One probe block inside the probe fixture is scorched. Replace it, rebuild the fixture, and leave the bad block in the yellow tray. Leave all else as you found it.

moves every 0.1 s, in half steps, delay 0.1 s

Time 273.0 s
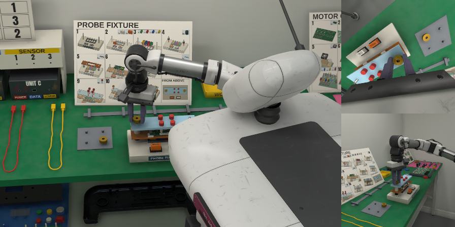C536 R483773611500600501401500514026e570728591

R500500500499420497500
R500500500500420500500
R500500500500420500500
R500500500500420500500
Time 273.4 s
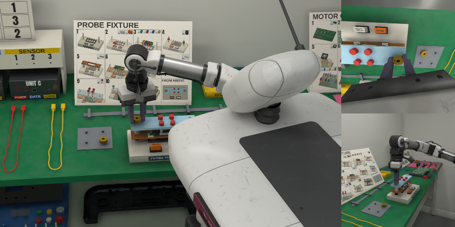C536 R483773611500600501410500456026e570732593

R500500500500418500500
R500500500500432500500
R500500500500462500500
hold
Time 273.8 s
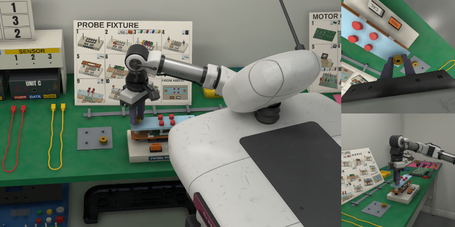C536 R483773611500600501444501417026e570735593

hold
R500500500500500500500
hold
R500498500e502490497
Re502482497
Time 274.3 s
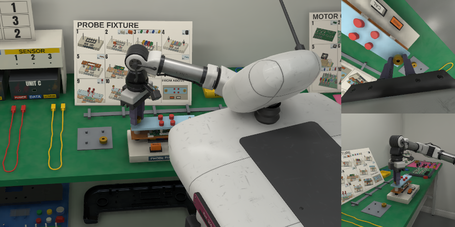C536 R483773611500600501446501416026e570735593

R500496500
R500500500e499506502
hold
hold
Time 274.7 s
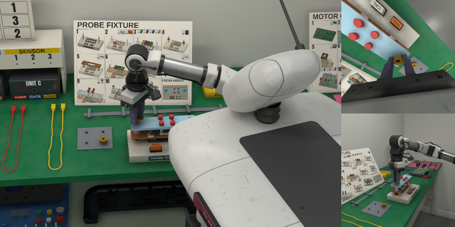C536 R483773611500600501446501416026e570734593

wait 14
R500500500500500500515
hold
hold
hold
hold
hold
hold
hold
hold
hold
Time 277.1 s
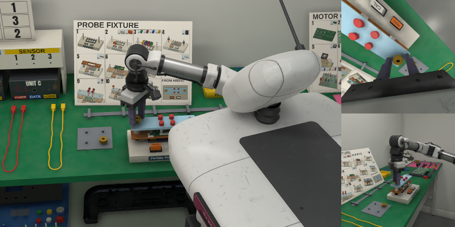C536 R483773611500600501446501416041e570734593

hold
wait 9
R500500500500514500500
R500500500500538500500
R500500500500556500500
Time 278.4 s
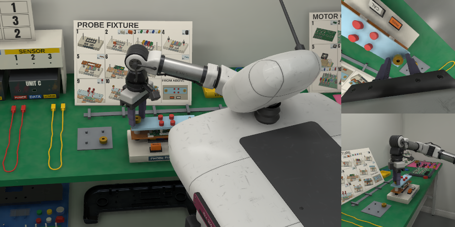C536 R483773611500600501440501420041e570734593

R500500500500562500500
R500500500500562500500
R499500502502562501500
R500500500502562501500
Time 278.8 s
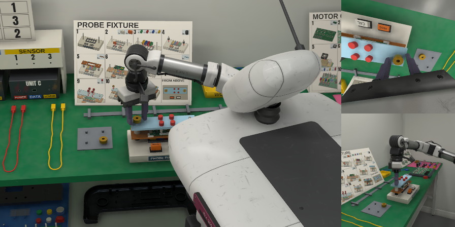C536 R483773611500600501411501455041e570732593

R500500500500562500500
R500500500500562500500
R500500500500562500500
R502500501499562502500
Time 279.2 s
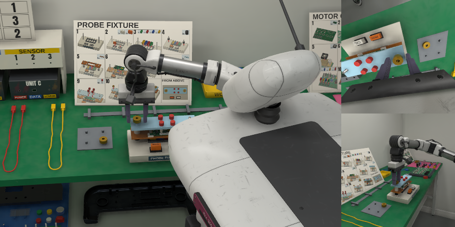C536 R483773611501600501400501500041e570729592

R502500501499564502500
R500498500502562501500
R500498500502562501500
R500500500500562500500
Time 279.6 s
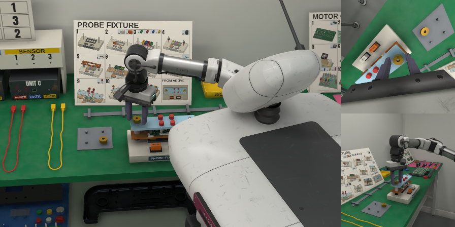C536 R483773611500600501411500545041e571725591

R500502500500562500500
R498500499500562500500
R500500500500562500500
R500500500500562500500
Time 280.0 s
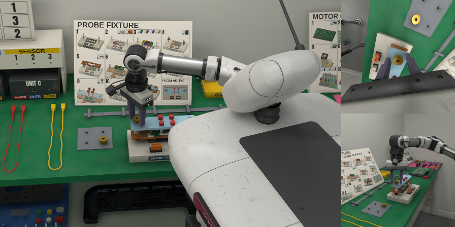C536 R483773611501600501440500580041e570722590

R501500498500562500500
R501500498502562501500
R502500501502562501500
R500500500500562500500
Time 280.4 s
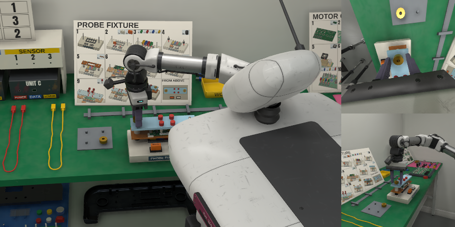C536 R483773611501600501483499598041e570718588

R500498500500562500500
R500500500500562500500
R499500502499562502500
R499500502502562501500
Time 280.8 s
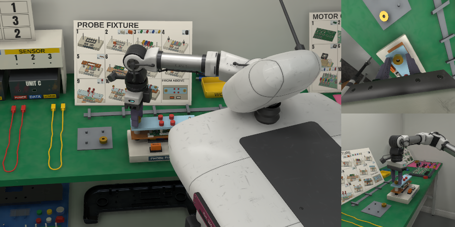C536 R483773611501600500529499596041e570714587

R500500500502548501500
R498500499500524500500
R500500500
hold
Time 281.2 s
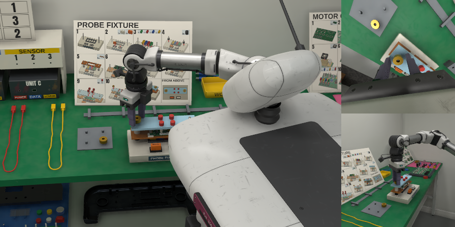C536 R483773611501600500554499584041e569712585

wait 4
R500500500500500500497
hold
hold
hold
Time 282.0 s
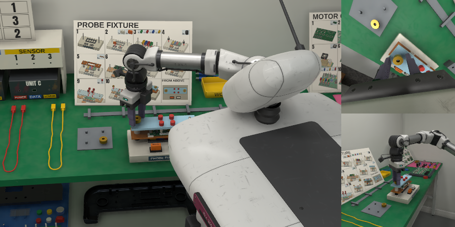C536 R483773611501600500554499584039e569712585

R500500500500500500497
hold
R500500500500500500497
hold
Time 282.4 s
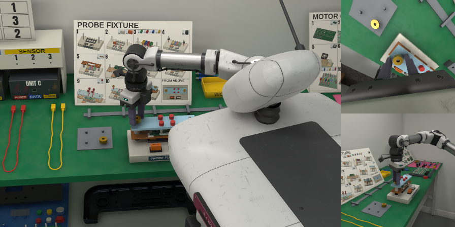C536 R483773611501600500554499584032e569712585

R500500500500500500497
hold
R500500500500500500497
hold
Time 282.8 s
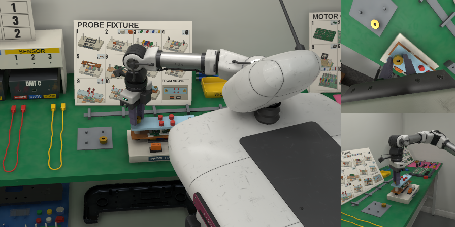C536 R483773611501600500554499584026e569712585

R500500500500500500497
hold
hold
hold
R500500500500500500497
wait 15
R500500500500482500500
R500500500500450500500
R500500500500428500500
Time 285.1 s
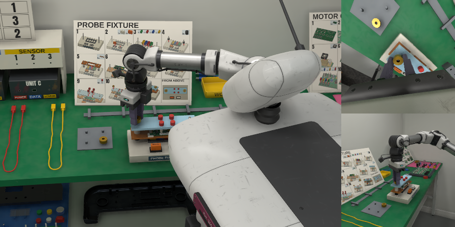C536 R483773611501600500546499589026e569712586

R500500500500420500500
R500500500500420500500
R500500500500420500500
R500500500498420499500
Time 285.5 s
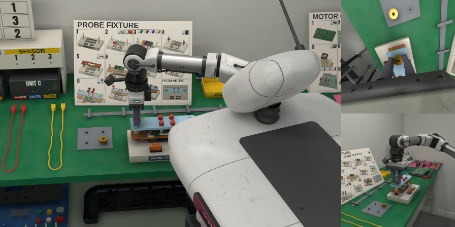C536 R483773611501600501489499599026e570717588

R500500500498420499500
R500500500500420500500
R500500500500420500500
R502500501500420500500
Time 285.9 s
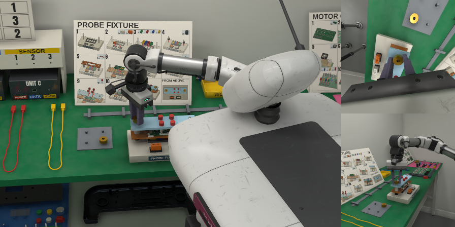C536 R483773611501600501435500576026e570722590

R502500501500418500500
R500500500500418500500
R500500500500420500500
R500500500498420499500
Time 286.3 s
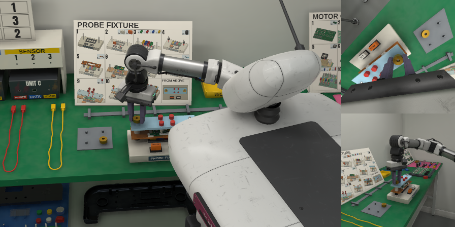C536 R483773611500600501403500525026e571727591

R501500498499420497500
R501500498501420498500
R500500500500420500500
R500500500500420500497
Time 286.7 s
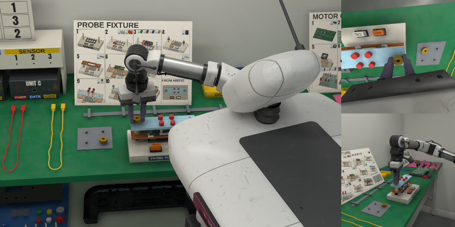C536 R483773611500600501406501467025e570731592

R499500502500420500497
R500500500498418499500
R500500500498436499500
R500500500500470500500
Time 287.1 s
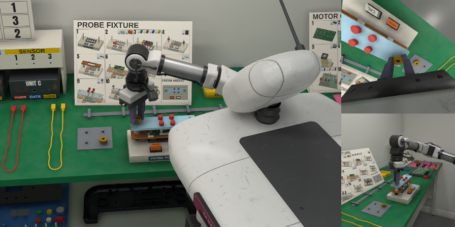C536 R483773611500600500440500420025e570734593

hold
hold
R500500500500500500500
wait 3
Re501492498
R500498500
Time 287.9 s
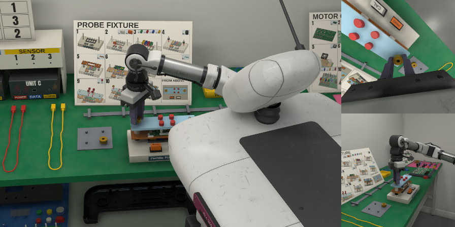C536 R483773611500600501446500416024e570735593

Re502484497
R500496500
R500500500e499504502
hold
